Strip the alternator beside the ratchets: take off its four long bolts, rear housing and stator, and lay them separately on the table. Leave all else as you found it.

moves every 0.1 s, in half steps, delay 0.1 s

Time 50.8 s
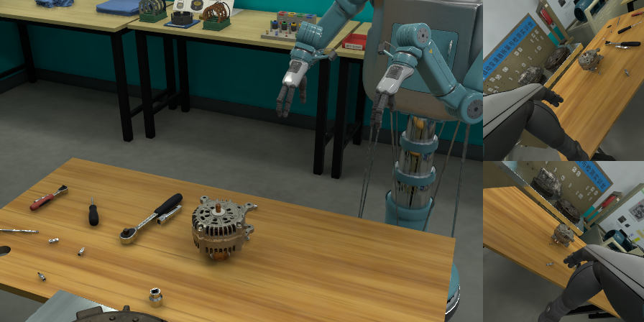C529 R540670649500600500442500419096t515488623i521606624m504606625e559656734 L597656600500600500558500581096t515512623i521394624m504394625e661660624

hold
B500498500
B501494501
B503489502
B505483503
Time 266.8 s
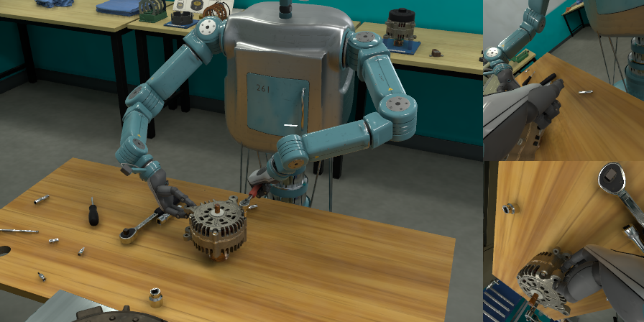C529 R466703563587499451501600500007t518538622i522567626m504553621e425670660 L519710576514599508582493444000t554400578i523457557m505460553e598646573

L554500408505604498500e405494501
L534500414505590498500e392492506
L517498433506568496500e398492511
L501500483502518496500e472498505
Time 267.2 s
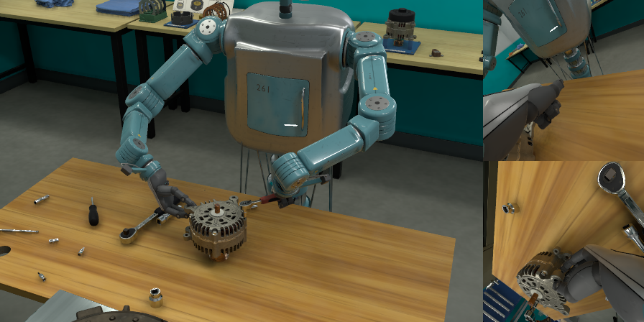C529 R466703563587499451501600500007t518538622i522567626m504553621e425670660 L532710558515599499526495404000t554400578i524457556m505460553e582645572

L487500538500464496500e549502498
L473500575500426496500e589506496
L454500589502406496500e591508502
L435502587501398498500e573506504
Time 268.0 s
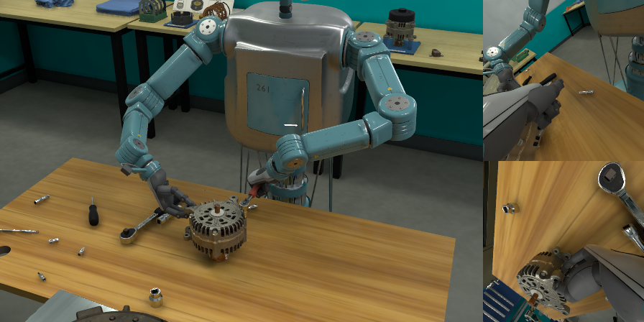C529 R466703563587499451501600500007t518538622i522567626m504553621e425670660 L515710578513599510591492459000t554400578i524457556m505460553e597645572

L423502509500428500500
L459500503502462501500
L513500499502514501500
L558500493502554501500
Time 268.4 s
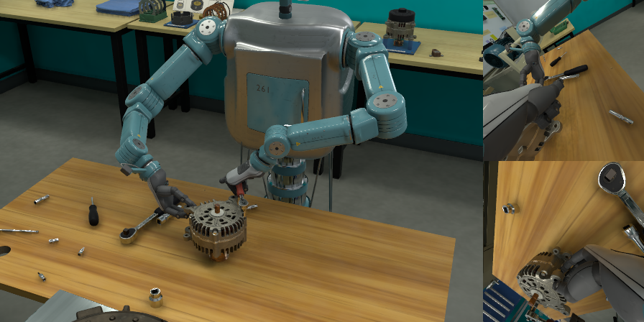C529 R466703563587499451501600500007t518538622i522567626m504553621e425671660 L500710582507599514600492504000t554400578i523457557m505460553e591643571

L578500482503574499500e536500503
L582500469504584500500e523502504
L585500453504594500500e504502502
L582500436506602501500e471508500
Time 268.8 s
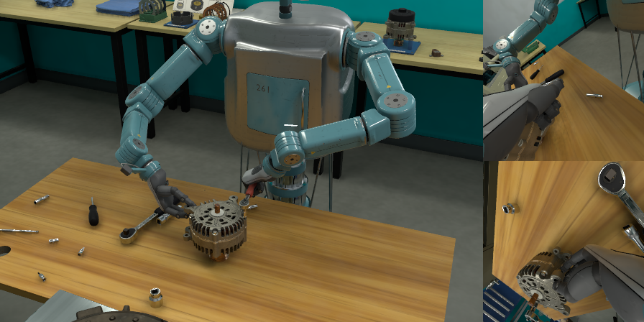C529 R466703563587499451501600500007t518538622i522567626m504553621e425670660 L515710578513599510591492459000t554400578i523457557m505460553e597643572

L572498418507606499500e437502498
L554500410505602498500e407498502
L534500414503590497500e394496507
L517500429503572497500e392496515
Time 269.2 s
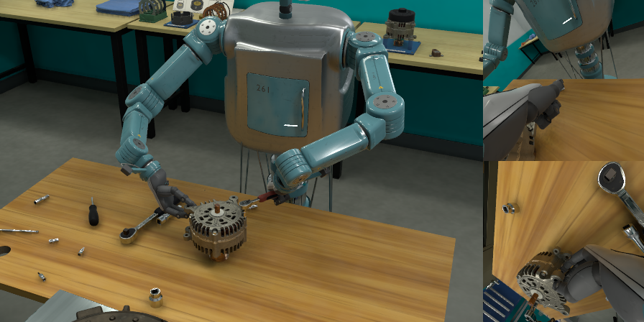C529 R466703563587499451501600500007t518538622i522567626m504553621e425670660 L530710562516599501540494409000t554400578i523457556m505460553e587644572

L507498459504542495500
hold
L499500497502504496500
hold
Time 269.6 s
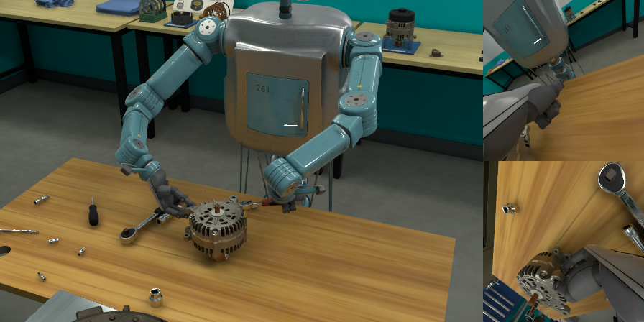C529 R466703563587499451501600500007t518538622i522567626m504553621e425671660 L533710553516599497508496400000t554400578i523457556m505460553e573643573

hold
L497500516501486498500
L495500531501472498500
L492500538501464498500
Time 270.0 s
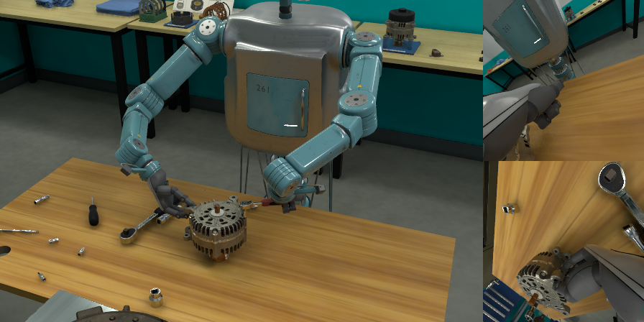C529 R466703563587499451501600500007t518538622i522567626m504553621e425671660 L533710554516599497511495401000t554400578i523457556m505460553e575643573

L486500540501462498500
L484500541501462498500
R499500502500500500500 L501498487502512496500
R504500502 L507500470
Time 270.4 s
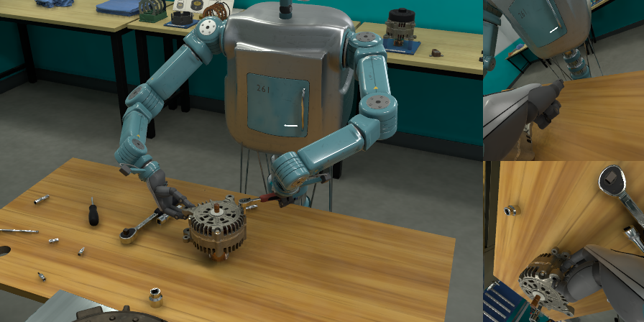C529 R465703562586500450500600500007t521539622i522567626m504553621e425670660 L531710562516599500535494407000t554400578i523457556m505460553e587644572

Rt502528485i498478493
hold
hold
L496500509501492498500
